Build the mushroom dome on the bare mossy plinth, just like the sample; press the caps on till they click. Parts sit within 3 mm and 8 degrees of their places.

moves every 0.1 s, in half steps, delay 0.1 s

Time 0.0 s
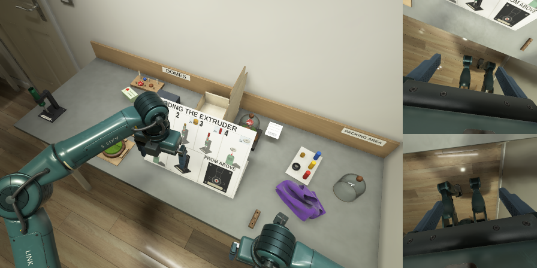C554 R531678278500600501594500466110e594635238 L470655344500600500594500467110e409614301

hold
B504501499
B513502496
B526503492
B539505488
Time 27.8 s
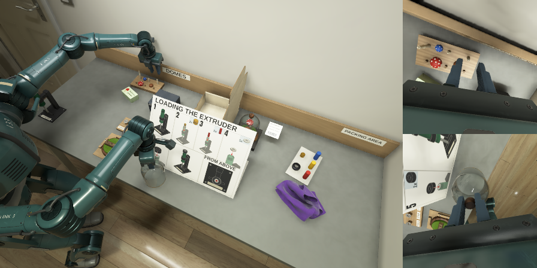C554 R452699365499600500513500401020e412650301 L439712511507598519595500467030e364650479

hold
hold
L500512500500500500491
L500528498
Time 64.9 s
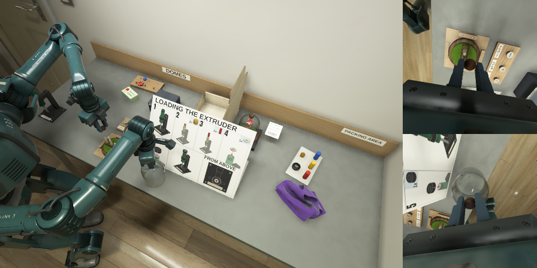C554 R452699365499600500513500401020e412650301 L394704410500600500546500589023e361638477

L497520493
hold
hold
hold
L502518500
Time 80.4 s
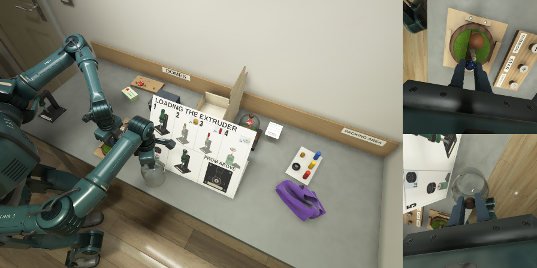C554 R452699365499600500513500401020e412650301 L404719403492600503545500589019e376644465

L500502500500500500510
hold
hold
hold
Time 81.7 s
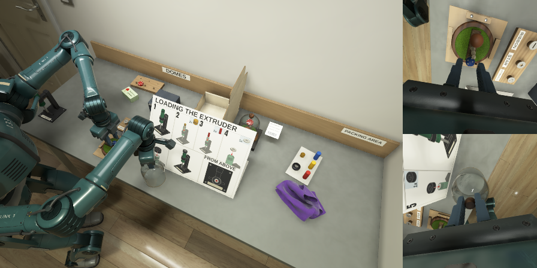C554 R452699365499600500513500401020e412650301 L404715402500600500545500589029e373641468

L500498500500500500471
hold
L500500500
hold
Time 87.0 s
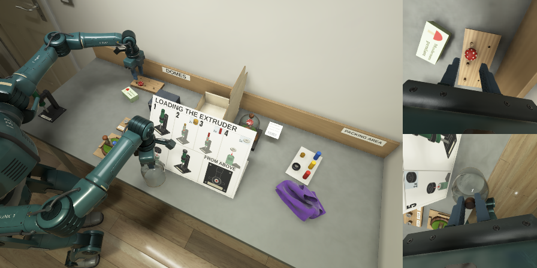C554 R452699365500600500513500401020e412650301 L415718509500600500545501589041e343655489

L500514498
L500504498
hold
hold
L500514500
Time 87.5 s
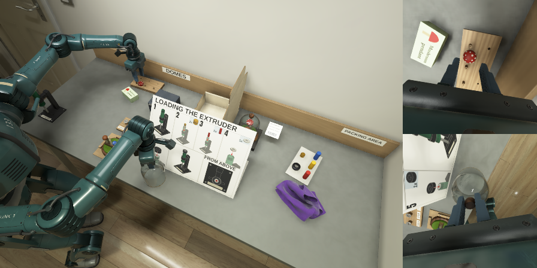C554 R452699365499600500513500401020e412650301 L416720509500600500545500589041e344656489

L500528500
L500536500
L500536500
L500530500
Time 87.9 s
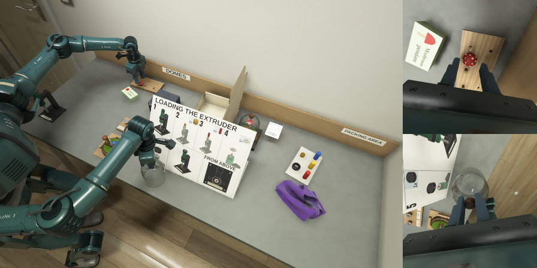C554 R452699365499600500513500401020e412650301 L416725509500600500545500589041e345657489

L500520500
L500510500
hold
hold
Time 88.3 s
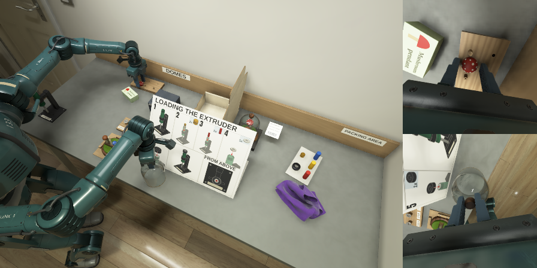C554 R452699365499600500513500401020e412650301 L416730509500600500545500589041e345659489

L500500500500500500460
hold
hold
hold
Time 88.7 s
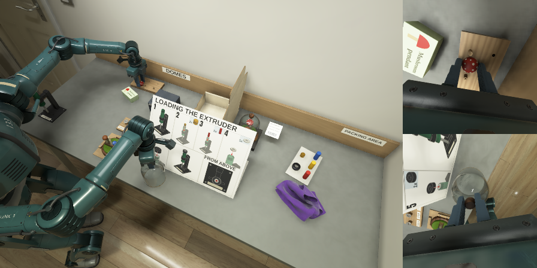C554 R452699365499600500513500401020e412650301 L416730509500600500545500589032e345659489

L500496500
L500484500
L498468498
L497456485
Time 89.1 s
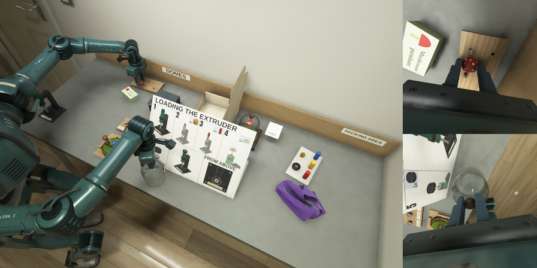C554 R452699365499600500513500401020e412650301 L416728509500600500545500589032e345658489

L495452468
L492452445
L488454424e476482505
L485458413
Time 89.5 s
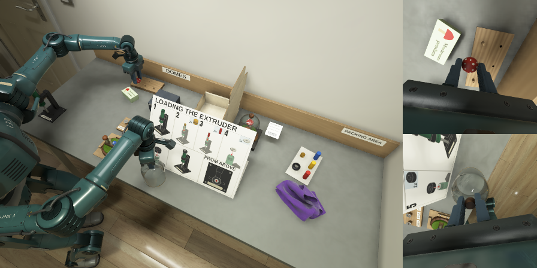C554 R452699365499600500513500401020e412650301 L414717500500600500545500589032e341656490

L484464408
L484470406
L485472402
L485472402
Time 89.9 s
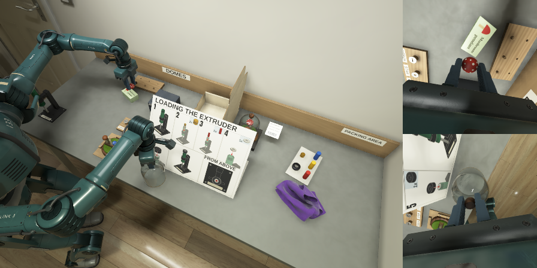C554 R452699365499600500513500401020e412650301 L411710480500600500545499589032e337654491

L485474402
L485476402e518478492
L485478402
L485480402
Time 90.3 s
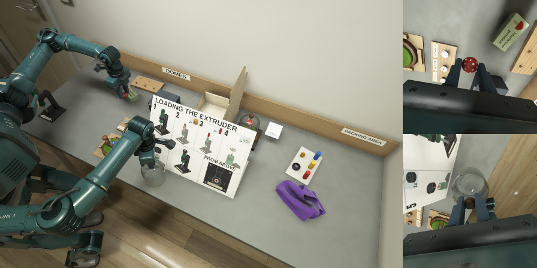C554 R452699365499600500513500401020e412650301 L408704458500600500545500589032e339650490

L483480402
L483482402
L485482402e544466475
L485484402e550464468
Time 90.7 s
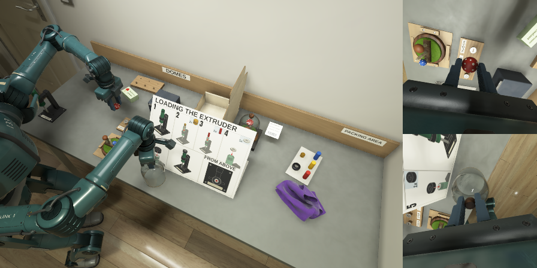C554 R452699365499600500513500401020e412650301 L404700436500600500545500589032e346645486

L485486402e554464461
L485490409
L486492417
L489498430
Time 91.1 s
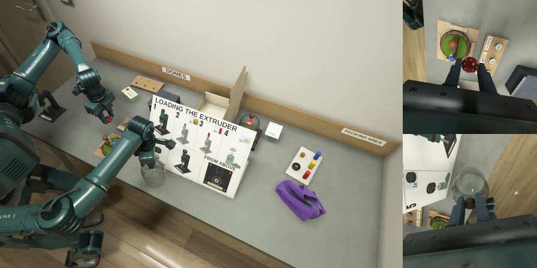C554 R452699365499600500513500401020e412650301 L401697415500600500545500589032e358637478

L492504445
L495512468
L498518489
L500514500
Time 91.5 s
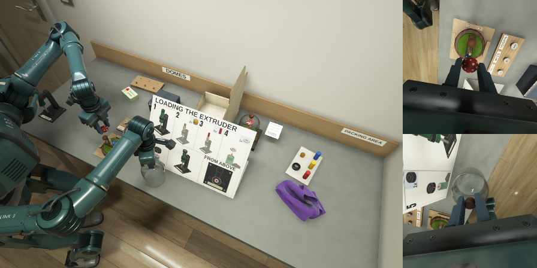C554 R452699365499600500513500401020e412650301 L399698405500600500545500589032e365635472

hold
hold
L500514500
L500528500
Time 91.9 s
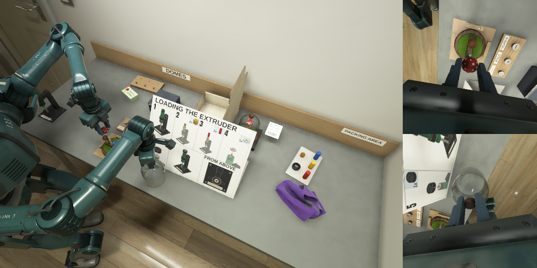C554 R452699365500600500513500401020e412650301 L399700405500600500545500589032e366635472

L500536502e507508497
L500536502
L500530500
L500522500
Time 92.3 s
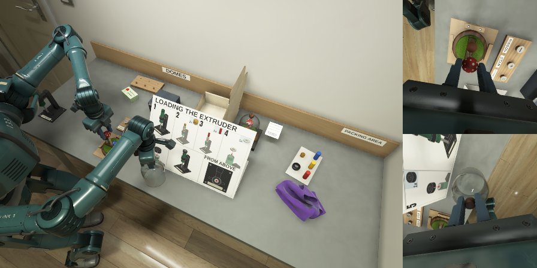C554 R452699365500600500513500401020e412650301 L399708405500600500545500589032e367637472

L500510500
L500502500
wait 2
L500500500
L500502500
L498504500
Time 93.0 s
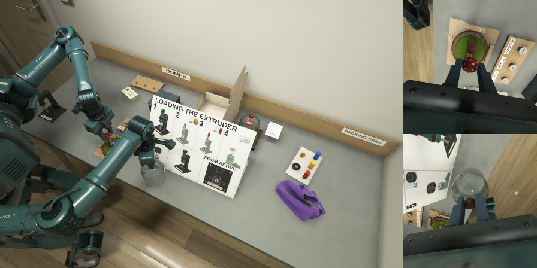C554 R452699365499600500513500401020e412650301 L399710405500600500545500589032e368639472

L498506500
L500506500
L500506500
L500504500
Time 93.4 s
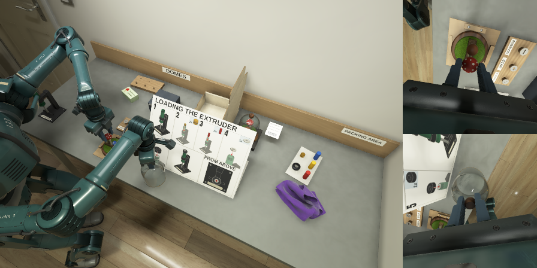C554 R452699365499600500513500401020e412650301 L399711405500600500545500589032e368639472

hold
hold
L500502500500500500510
hold
hold
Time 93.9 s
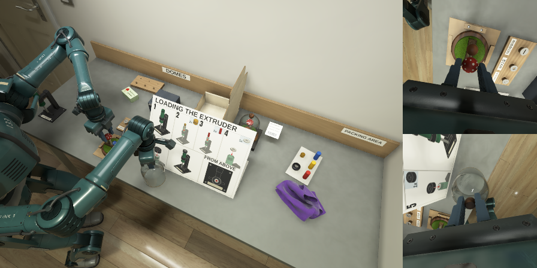C554 R452699365499600500513500401020e412650301 L399711405500600500545500589038e368639472

hold
L500496500
L500488500
L500480500
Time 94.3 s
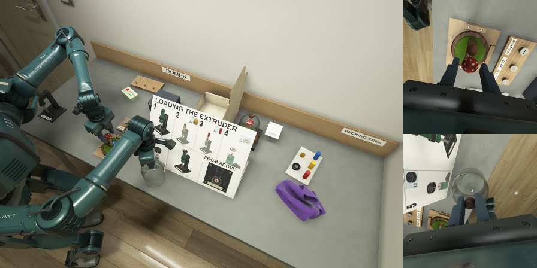C554 R452699365499600500513500401020e412650301 L399711405500600500545500589042e368639472

L498476500
L498480500
L500490500
hold
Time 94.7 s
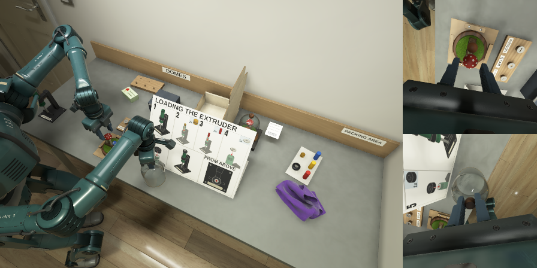C554 R452699365499600500513500401020e412650301 L399706405500600500545500589042e367638472

hold
hold
L500500500500500502460
L500500500500500502460
L498500500500500500460
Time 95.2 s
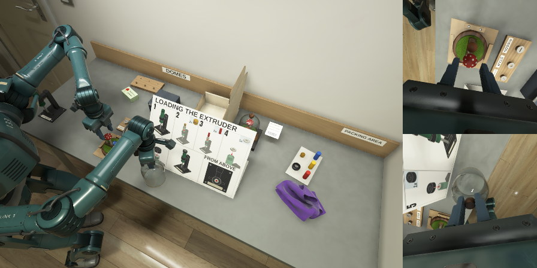C554 R452699365499600500513500401020e412650301 L399706405500600500545501589037e367638472

L498500500500500500467
L500500500
hold
hold
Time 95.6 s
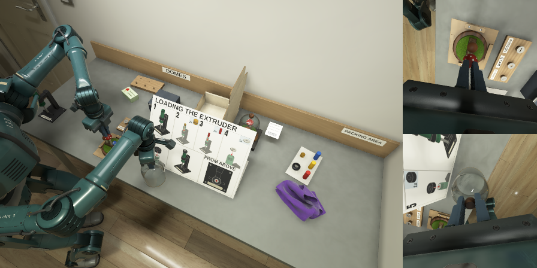C554 R452699365499600500513500401020e412650301 L399706405500600500545501589006e367638472

hold
L500502500
L500508500
L500512500
L500512500
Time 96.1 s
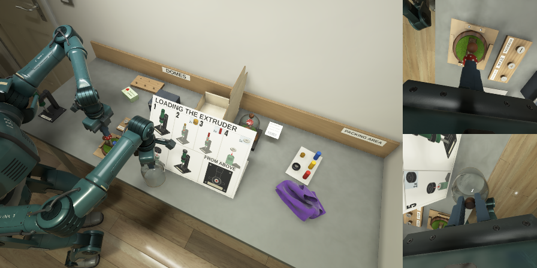C554 R452699365499600500513500401020e412650301 L399707405500600500545501589000e367638472

L500516500
L500520500
L498526502
L498530502
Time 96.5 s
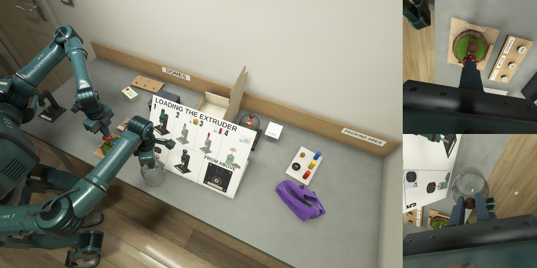C554 R452699365500600500513500401020e412650301 L399708405500600499545500589000e368639472

L497532503
L497536503
L497538503
hold
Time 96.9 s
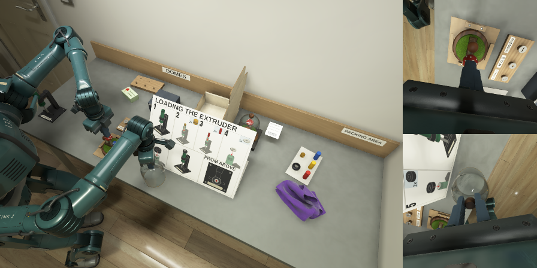C554 R452699364500600500513500401020e412650301 L399708405501600499545500589000e368639472

L497532503
L495520505
L495506503
L498494502e496490499
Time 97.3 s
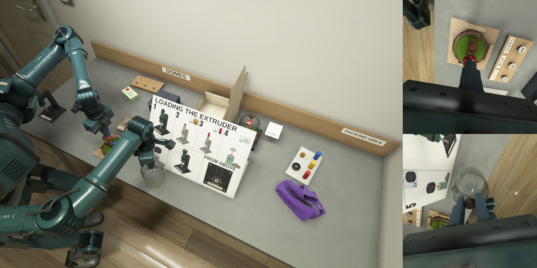C554 R452699365500600500513500401020e412650301 L399708405500600500545500589000e368639472

L500488502
L500488500
hold
hold
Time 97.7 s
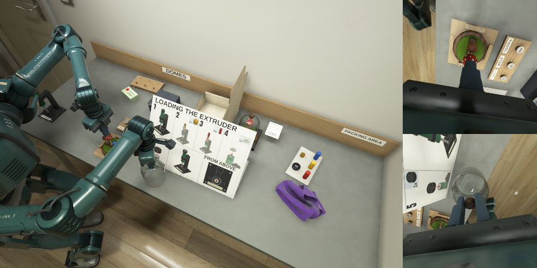C554 R452699365500600500513500401020e412650301 L399706405500600500545501589000e367637472

hold
R490488506 L500482500500500498540
R480474514 L499464504500500500540
R468460524 L498452520500500500540
R461452530 L500450539500500500540
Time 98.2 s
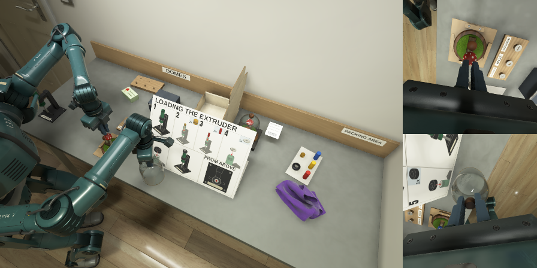C554 R450696366499600500513500401020e412648302 L399702405500600500545500589011e366636472

R450442540 L500454566500500500540
R441438544 L497462587
R436440549 L496474600e428522546
R431446550 L497482606
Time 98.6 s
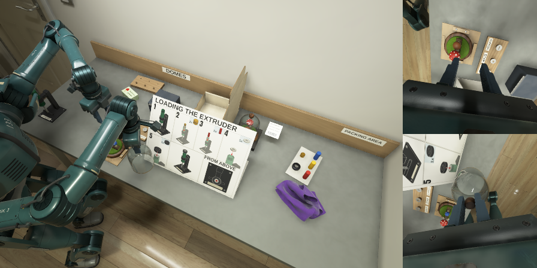C554 R440684374500600500513501401020e410642306 L399692419500600499545501589047e354637480

R429456554 L497486606
R428468556 L497490606
R423480559e482476545 L498494608
R423490559 L499496606
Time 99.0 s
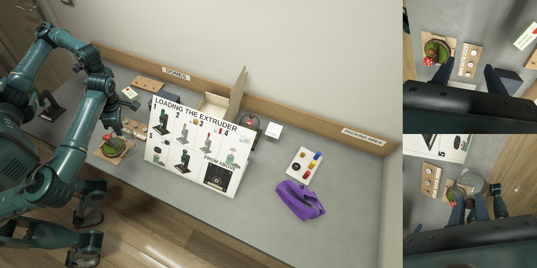C554 R424675386500600501513501401020e407635315 L398688443500600499545501589060e339645488

R428498556 L498498602
R434504549 L497498596
R444506541 L498500582
R455506535 L500500566
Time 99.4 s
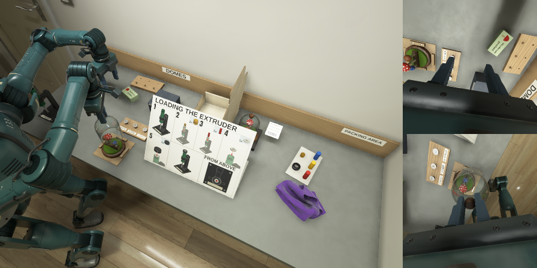C554 R408674399500600501513501401020e403632324 L397688465500600499546501589060e330652491

R468506526 L500498547
R478504518 L499498533
R488502508 L500500516
hold
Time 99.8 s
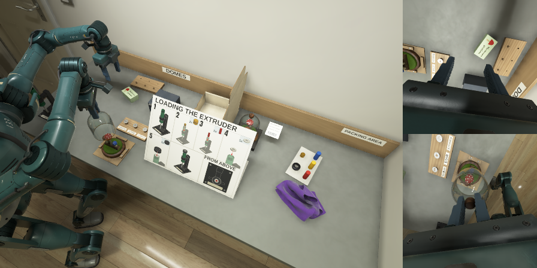C554 R400675405500600501513501401020e401632330 L397687477500600499545501589060e327654492

R500500500
R500500500498500500500
hold
hold
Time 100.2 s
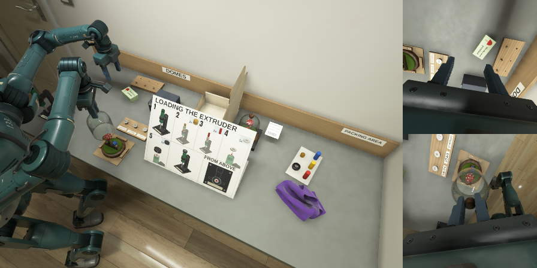C554 R399675405500600501513501401020e401632331 L397687477500600500545500589060e327654492

R506516501
R510536502
R508556502
R504568501
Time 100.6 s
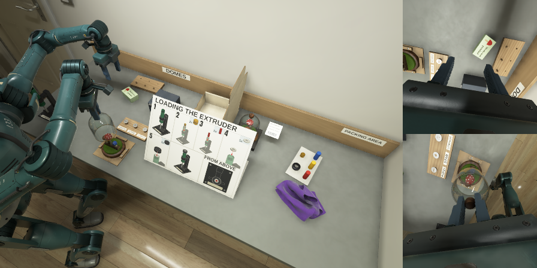C554 R400679405500600500513500401020e402634331 L397688477500600500545500589060e327654492

R502570500
R500560500
R500544502
R500530500
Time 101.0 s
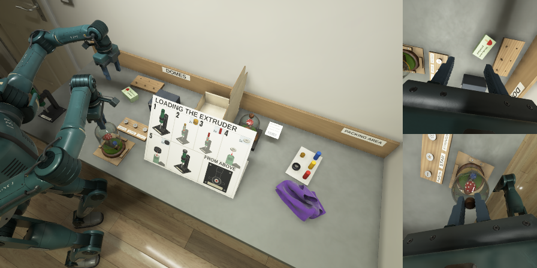C554 R401694405500600500513500401020e405641330 L397688477500600500545500589060e327654492

R500514500
hold
R500498500
hold
R500500500
R498504500
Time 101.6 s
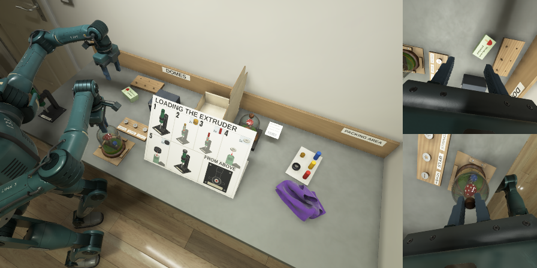C554 R401698406500600500513500401020e405643330 L397688477500600500545500589060e327654492

R498510500
R498512500
R498510500
R500510500
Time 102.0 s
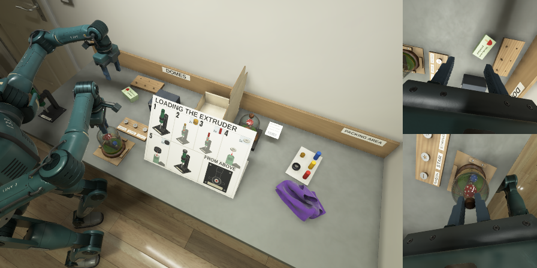C554 R400700405500600500513500401020e406644330 L397688477500600500545500589060e327654492

R500512500
R500510500
R500508500
R500508500
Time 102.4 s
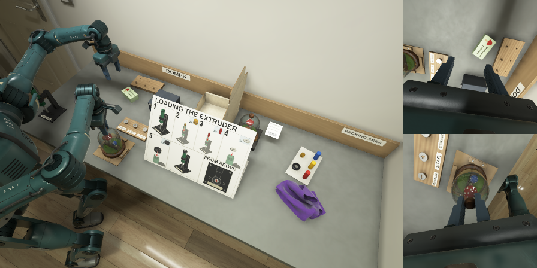C554 R400703405499600500513500401020e406646330 L397688477500600500545500589060e327654492

R500506500
hold
hold
R500504500500500500525
